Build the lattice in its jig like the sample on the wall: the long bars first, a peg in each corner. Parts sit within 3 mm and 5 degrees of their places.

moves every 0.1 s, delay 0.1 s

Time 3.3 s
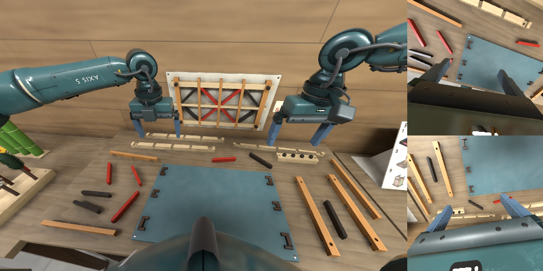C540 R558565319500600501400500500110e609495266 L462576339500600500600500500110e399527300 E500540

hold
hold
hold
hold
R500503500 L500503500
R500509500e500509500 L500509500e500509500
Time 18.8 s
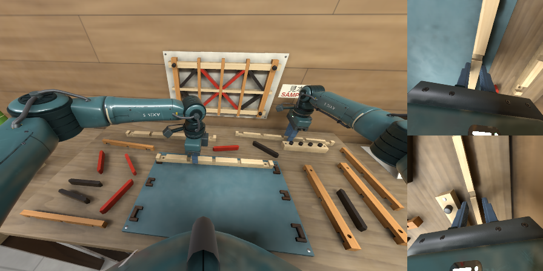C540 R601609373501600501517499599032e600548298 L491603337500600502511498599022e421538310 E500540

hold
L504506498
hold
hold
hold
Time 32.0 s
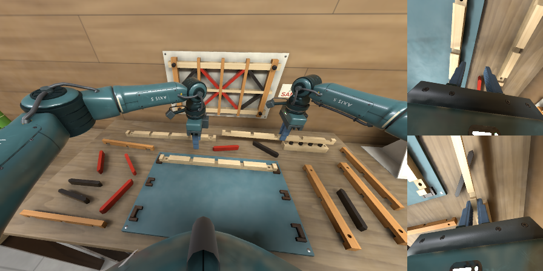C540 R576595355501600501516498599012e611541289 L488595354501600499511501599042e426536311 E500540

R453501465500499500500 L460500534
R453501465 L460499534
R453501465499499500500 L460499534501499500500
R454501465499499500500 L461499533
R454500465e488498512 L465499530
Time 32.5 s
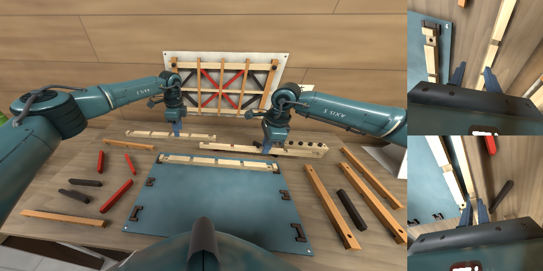C540 R549595335502600501514499599012e609541290 L465595373501600499510501600042e423537311 E500540

R453500465500499500500e485498514 L473499524
R454500466e480499517 L481500517501500501500
R454501466499499500500e476500520 L490500509
R455501466
R456503467500499500500
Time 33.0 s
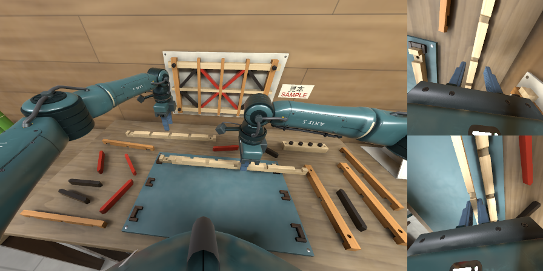C540 R527596319502600501513499599012e598541300 L458595379500600499510501600042e426538311 E500540

R460506470
R471512479500499501500
R484516488
R494512496
R498505499
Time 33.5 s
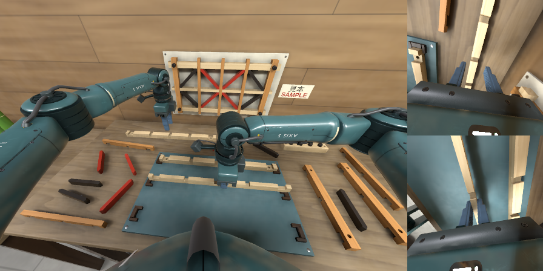C540 R514601309501600501512499599012e588544305 L458595379500600500510500600042e425538311 E500540

hold
hold
R501504500 L500512500
R501507499 L500523499
R500510500499500500500 L499530499
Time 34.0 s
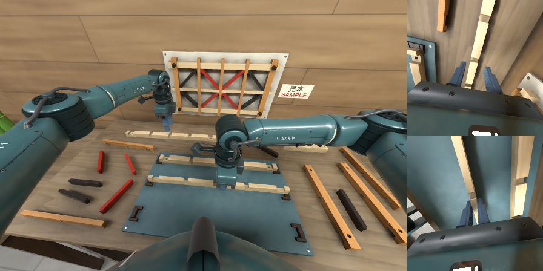C540 R514603309501600501512499599012e588545305 L458600379500600499510501600042e425540312 E500540

R499509500 L499528499
R499508500500500501500 L500523499
R499505500 L500516500500500500460
R500504500500500502500 L500509501500500500460
R500504500 L500504500500500500462
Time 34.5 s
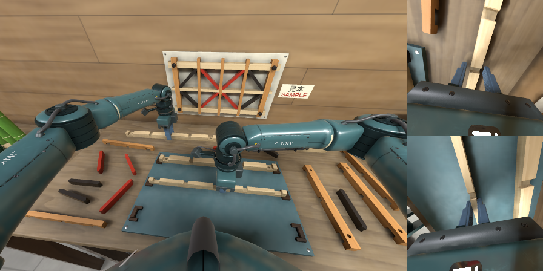C540 R514607309499600500512500599012e588548305 L457610379500600499510501600024e426545312 E500540

hold
hold
hold
R500501500500500500514
R500500500 L500497500
R500498500 L500484500
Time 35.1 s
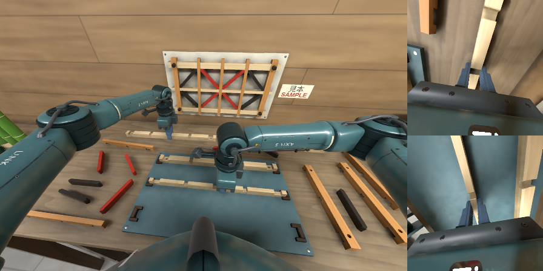C540 R514607309499600500512500599020e588548305 L457610379500600499510501600022e426545311 E500540

R501494500 L502470498
R502483500500501500500 L508464485
R507472501500504500506 L515468469500500501500
R524473504500510500500 L520480457e473484492
R543481507500515500500 L524492451e477488492
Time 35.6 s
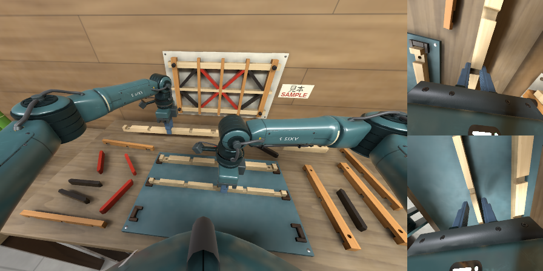C540 R516599309499600500516500599032e593543303 L462596371499600500510500600022e417537309 E500540

R554491510500518500500 L526499448
R557497510500519500500 L526500448499500500500
R557500510500519500500 L525500448
R556500510500518499500 L525501448498501501500
R556500510500518499500 L525501448
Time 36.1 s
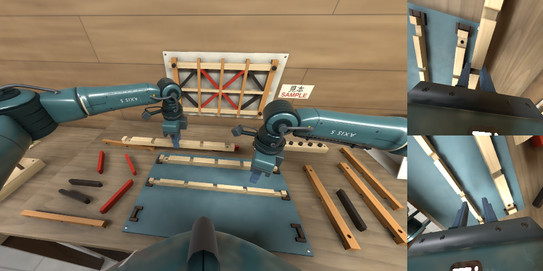C540 R544595314499600501547500588032e616542283 L475595344499600500510500600022e410534307 E500540

R556500510500518500500e527496461 L526501449
R557500510500519500500 L526500448
R557500510500519499500 L526500448
R557500511500519499500 L526500449499501501500
R556500511500518500500 L525500450e524494507
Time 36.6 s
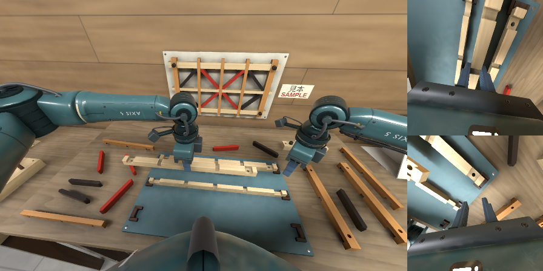C540 R574595319500600501574500568032e627541264 L488595317498600499511501599022e416533309 E500540

R556500510500518500500 L525500449
R556500510500518499500 L525501449
R556499510500518499500 L524503452
R556499511500518500500 L522507456
R556500511500519500500 L515513469
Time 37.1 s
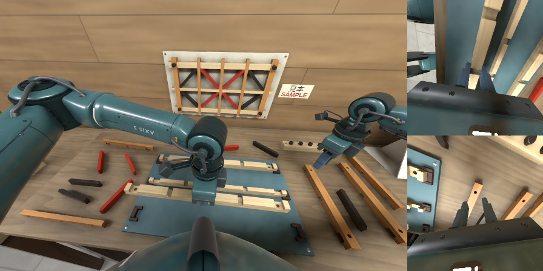C540 R604595324500600501592500540032e630542254 L501596291497600499511501599022e432531312 E500540

R556500511500519499500 L509517482
R555500510500518499500 L503512494500500500500
R555500510501518499500
R554500511501518499500e498497510
R551500511500517500500e497497515
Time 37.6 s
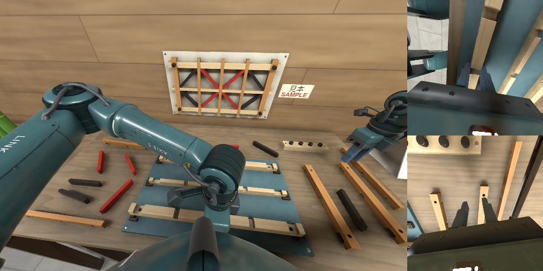C540 R634595329500600501600500507032e630542255 L504601284497600499511501599022e437534313 E500540

R540499509500513500500e496498515
R529500506500509499500e496501512
R515499503500505499500e498500506
R505500501e499500502
Re500499499
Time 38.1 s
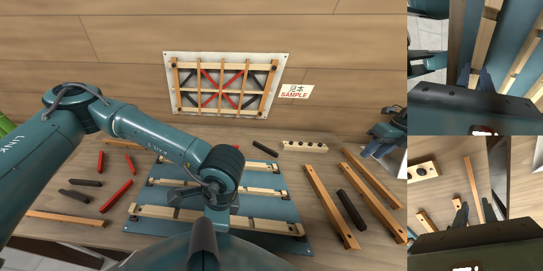C540 R650595332500600500599500489032e628541260 L504601284497600499511501599022e437534313 E500540

hold
R500502501 L500501500
R500511501 L501505500
R500522501501500500500 L502508501501500499500
R500528501 L502510501
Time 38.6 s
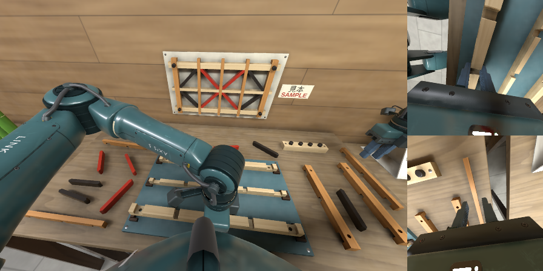C540 R650598332501600500599499489032e628542261 L505603284497600499511501599022e437535313 E500540

R500528500 L502510500501500499500
R500523500 L501508500
R500517500500500499469 L500505500500500499500
R500509501 L500503500500500498500
L499503500
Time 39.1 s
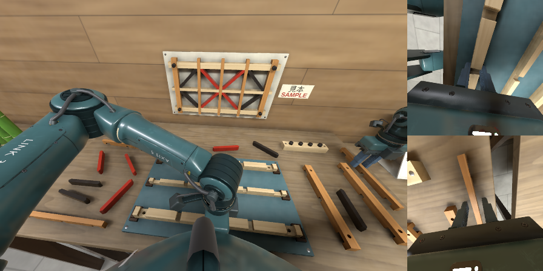C540 R650610333502600501599499489020e628545261 L505607284500600500511500599022e437537313 E500540

R500500500
hold
hold
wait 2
R500485500 L500501500500500500513
R497470499 L500500500
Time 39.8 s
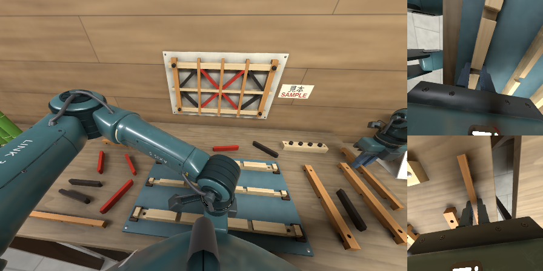C540 R650610333502600501599498489011e628544261 L505607284500600500511500599022e436538313 E500540

R483464497 L500498500
R466469495 L499494500
R454481493 L498483501
R448492491 L495472505500501500497
R444499491 L482474517
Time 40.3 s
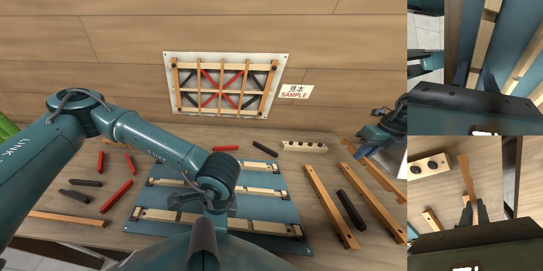C540 R635595331502600501599498489011e630542255 L505602285501600500512500599034e434534312 E500540

R444501491499500501500 L468483530
R442501491 L459491537499501500500
R444500491 L457496538
R444500492e498498510 L457499538500501500500
R444500492e496497515 L458500539500501500500
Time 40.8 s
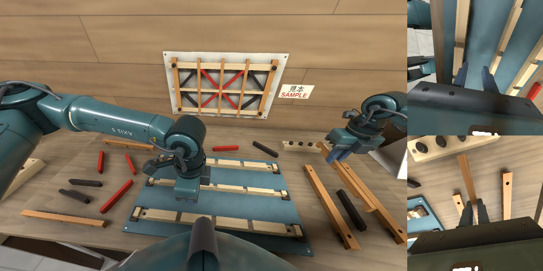C540 R605595326501600501599499489011e630542256 L486595301501600499513501599032e409533306 E500540

R444500492e495499518 L458500539500501500500
R445501491e493500522 L458500539
R445500492 L458500539501501500500
R444500492 L457499540501502501500
R445500492 L457500539500502501500e483499486
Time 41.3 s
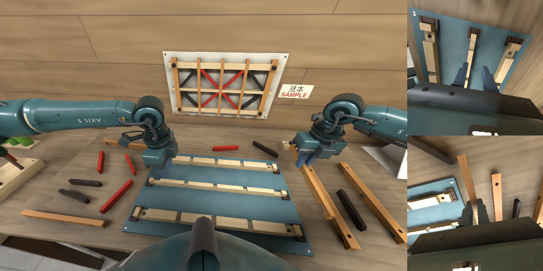C540 R575595322501600501599500489011e625542269 L464595322501600499515500599032e392534296 E500540

R445500492 L458500539
R444500492500500501500 L458499539501501500500
R445501491e473498537 L458499539
R447502492 L458499539500501500500
R451503493 L458500539500502500500
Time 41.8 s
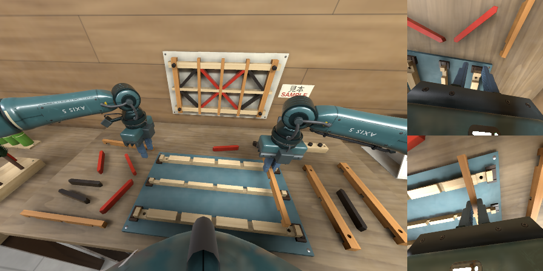C540 R546595318500600501599500489011e612541287 L442595343500600499517501599032e387535291 E500540

R463507495 L459500538
R477511497 L461499536
R490509498 L470499528501501501500
L479500520
R500500500 L489500511
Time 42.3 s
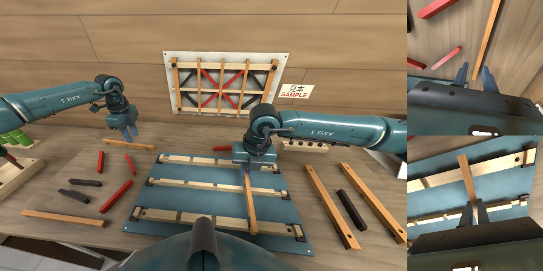C540 R532599316499600500599501489011e604543295 L422595360500600499519501598032e389536293 E500540

hold
hold
L501500500500500500500
L500500500
R500501500 L500502500
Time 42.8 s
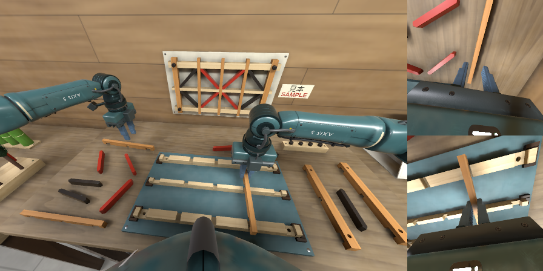C540 R532599316499600500599501489011e604543295 L420595362500600499519501598032e390536294 E500540

R500506500 L500511500
R501511500 L500522499
R501512500 L500528500
R500510500 L499529500e501509501
R500509500 L500523500501500500500e501506501
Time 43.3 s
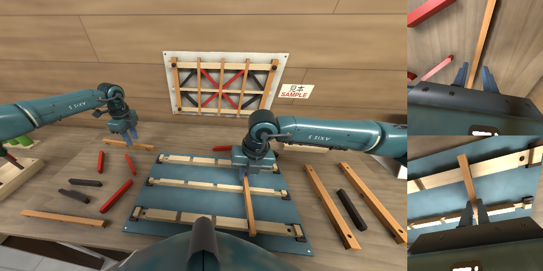C540 R533604316499600500599501489011e604546295 L420606362500600499519501598032e390540294 E500540

R500508500 L500516500501500500468
R500508500 L500509500
R500507500
hold
hold
